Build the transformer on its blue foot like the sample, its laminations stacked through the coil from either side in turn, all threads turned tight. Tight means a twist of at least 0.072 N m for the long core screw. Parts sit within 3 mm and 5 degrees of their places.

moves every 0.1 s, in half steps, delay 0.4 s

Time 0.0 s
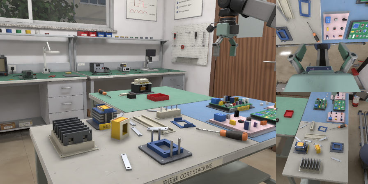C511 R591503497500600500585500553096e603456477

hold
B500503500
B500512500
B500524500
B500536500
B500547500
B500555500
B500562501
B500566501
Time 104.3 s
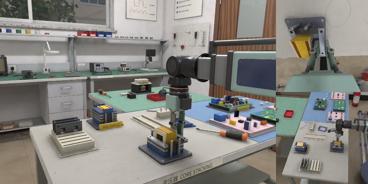C511 R533567438500600500585500552014e546510417

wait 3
R500488500
R501478501
R514476509499500501500
R529484519497500503500
R542494526497500506500
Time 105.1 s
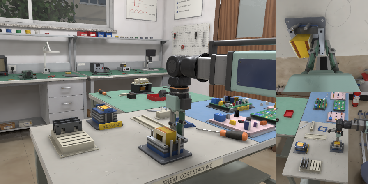C511 R533567438500600500585500552020e546510417

R543504528497500506500
R534524520
R517540512
R500538500
R486522491
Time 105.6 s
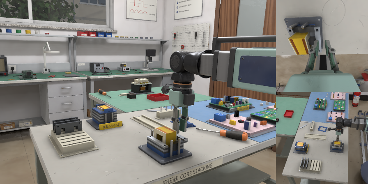C511 R536564441499600499585502552020e549507419

R478508485
R475502483
R478500485
R482500490
hold
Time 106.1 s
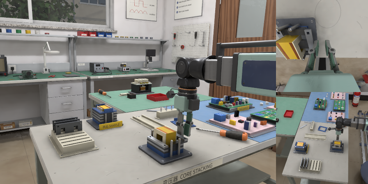C511 R540569443497600498585504553020e553512421

R494500497
hold
hold
hold
hold
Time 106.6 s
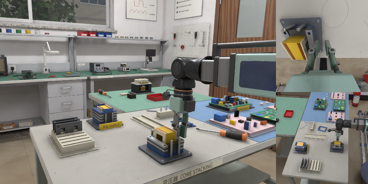C511 R536569440497600498585503553020e550512419

hold
R515494510500498500500
R528488520
R531478532500494500500
R521472536500488503500
R492466535501478504500
R465460533503468506494
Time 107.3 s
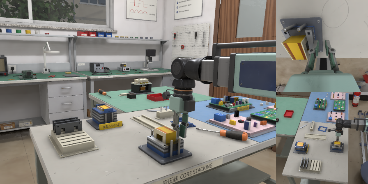C511 R536569441497600498585504553020e550512419

R427456528504456507500
R396456525504446510500
R370458520504438510500
R354464516503436511500
R344470511504436510500
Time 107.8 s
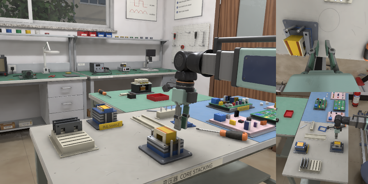C511 R537563447495600498577505563014e552507425

R341476509504438513500
R339480506504438513500
R339486506504438513500
R337490504504438513500
R339496503504440513500
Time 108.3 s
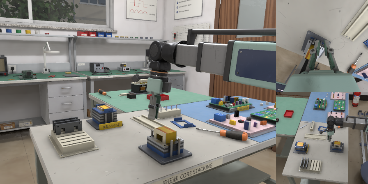C511 R510555451489599498544507590014e533501432

R339500503504440513500
R340504502503438511500
R342510503504436513500
R347514503504436513500
R363516502505442511500
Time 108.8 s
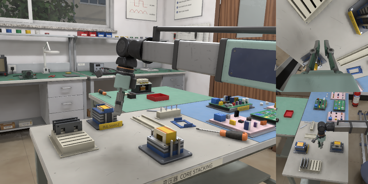C511 R477553453482598494502506600014e506498437

R381516501504452510500
R408516500501464507500
R432516502501476504500
R459512501
hold
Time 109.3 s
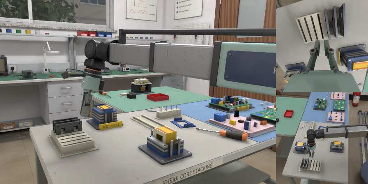C511 R447555454479597489460502592014e480501443

hold
hold
hold
hold
hold
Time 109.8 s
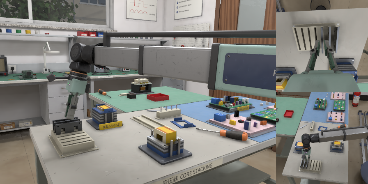C511 R436557454478597487448500585014e467503445

R500514500501500501500
R500528500
R500540500
R500538500
R500528500
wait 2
R500502500500500500486
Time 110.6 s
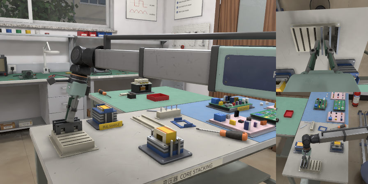C511 R436561454478597487448499585014e467506445

R500500500
hold
hold
hold
hold
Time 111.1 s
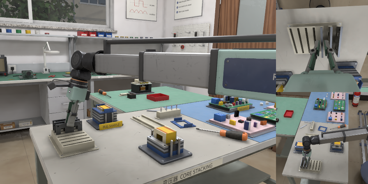C511 R436564454478597487448499585014e467509445

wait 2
R500482500
R500466500
R501450499
R504446499503502500500
R509450494507504499500
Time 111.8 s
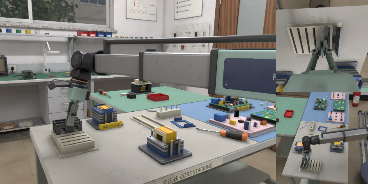C511 R436564454478597487448499585005e467509445

R517458489513510499500
R530468482521518496500
R540476475531524495500
R553480468543534489500
R564486460553540488500
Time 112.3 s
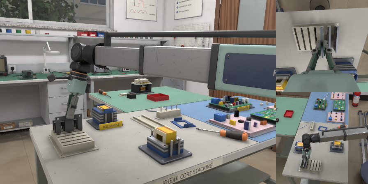C511 R436556454478597489448498586005e468502444

R576492455560546487500
R586496448564548486500
R590502444565550487500
R593506441567550486500
R594510442567550486500
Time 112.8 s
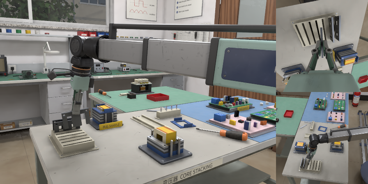C511 R444551449483598514464481591005e474498426

R596514441567550486500
R596516441567550486500
R596520441567550486500
R594524442567552486500
R594526445565552484500
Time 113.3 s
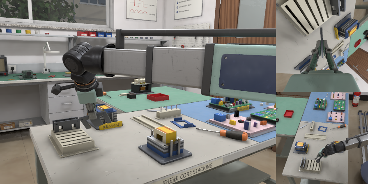C511 R462552438505582557490443582005e481506393

R590530449565552484500
R586532453564550486500
R577534459557544487500
R568534467550540488500
R558534477538532491500
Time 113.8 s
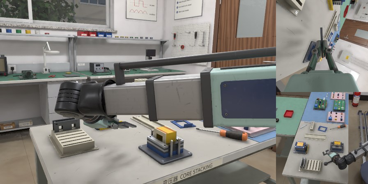C511 R481557426537547580506413549005e483526371

R548534487527524493500
R540532498516514496500
R531530506
R520520509
hold
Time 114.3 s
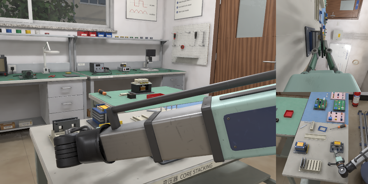C511 R496563418564512576506401510005e483549367

hold
hold
R501500499501500499500
hold
hold
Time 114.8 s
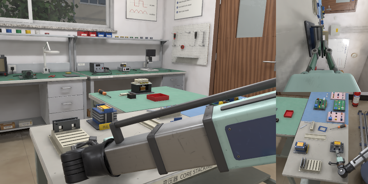C511 R502568418568506573505400503005e485556369

R500500500
hold
hold
R499500501
R499502501
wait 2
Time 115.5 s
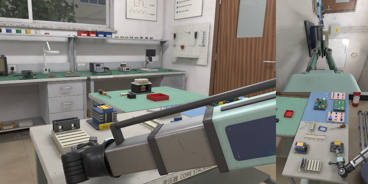C511 R502569418568505573504400503005e485557369

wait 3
R501500501
R506500503
R510498507
R513498507
R513498507
R513500507
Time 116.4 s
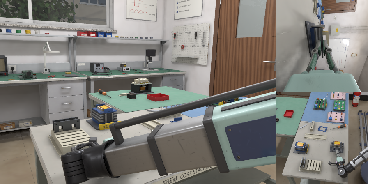C511 R502569418568505573504400503005e485557369

R513500507
R514500509
R514498509
R514498509
R513498507
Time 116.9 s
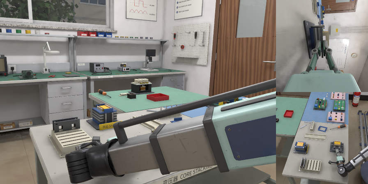C511 R505569420568505573504400503005e487557370

R513500507
R513500507
R513502507
R510502507
hold
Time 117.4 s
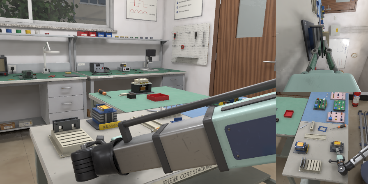C511 R507569422568505573504400503005e490557371

hold
hold
hold
R500500500500500500511
hold
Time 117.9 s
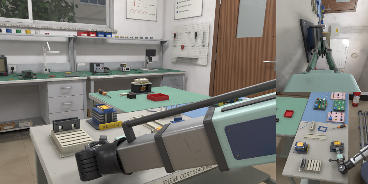C511 R509569423568505573504400503005e492557372

hold
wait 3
R485500490
R468498481
R454490478499500501500
R454480486496502504500
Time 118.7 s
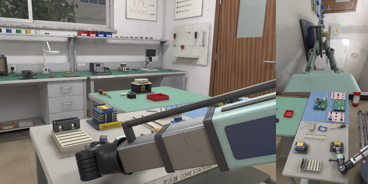C511 R509569423568505573504400503017e492557372

R463462511493502510500
R475446538488504514517
R493432573481506524500
R511424603475506532500
R525424626471508536500
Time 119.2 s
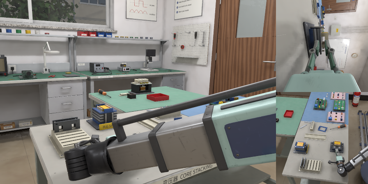C511 R503567420569507572506400504017e486556370

R536428641471508539500
R541438649471508539500
R545448654472506538500
R551458656471506536500
R552468658473506535500
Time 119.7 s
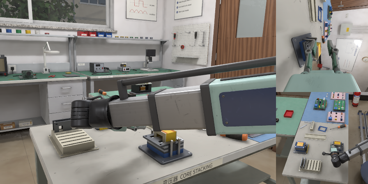C511 R503554437568530566525405518034e485535385

R555476658473506535500
R555484658474506536500
R557494659474506536500
R557502659474508536500
R557510659473508535500
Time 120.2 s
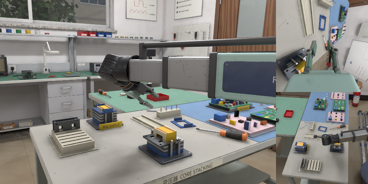C511 R513545468560559554550420534034e496512417

R557518659473508535500
R558526658473506535500
R557534657474506536500
R557544654472508538500
R554552651472508538500
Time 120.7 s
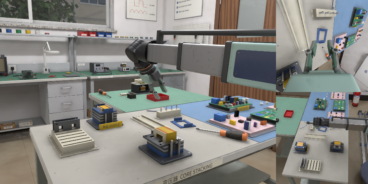C511 R525544500544581537569442544034e512500454

R554560648470508538500
R551566642470508538500
R549572631473508535500
R542572615477506531500
R534564590485504522500
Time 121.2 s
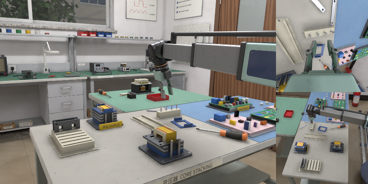C511 R536552531523596518583471548034e531499493

R523550564491502514500
R514532537496502507500
hold
hold
R500500500
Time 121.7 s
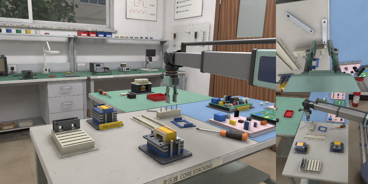C511 R545566555502600501588497547034e549508528

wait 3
R497522500
R497542500
R497558500
R499556501
R500540500
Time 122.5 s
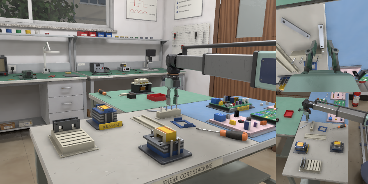C511 R547569558500600500589500546034e552512533

hold
hold
R500502500500502500475
hold
hold
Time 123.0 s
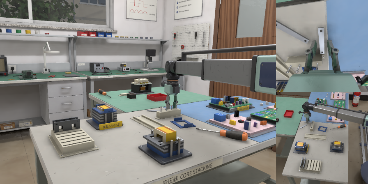C511 R546578558500600500589500546034e552520534

hold
hold
hold
hold
hold
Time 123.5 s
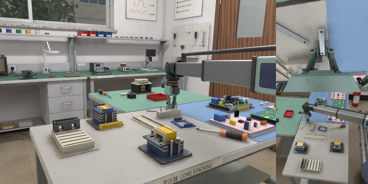C511 R546579558500600500589500546015e552520534

R499480499
R499456496
R495420480500498500500
R489396457
R481384429
R475384402500498500500
R468394381
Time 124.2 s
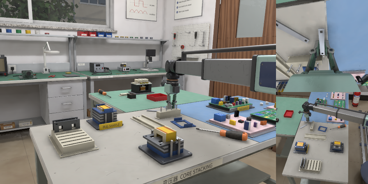C511 R546575558500600500589500546014e552518533

R464406365500498500500
R460420355
R460432349499498501500
R459444345499496501500
R457456341
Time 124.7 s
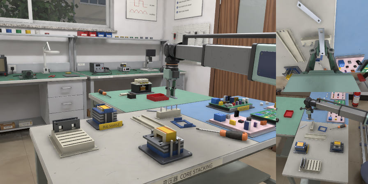C511 R541553541500600500588500547014e549499520

R456466339
R456474337499498499500
R456486337
R458494335500496500500
R458504335
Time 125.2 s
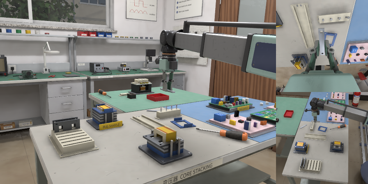C511 R533541511500600500587500549014e542488490

R458510335
R458522335499498501500
R458530338497498500500
R459540339
R460550344499498501500
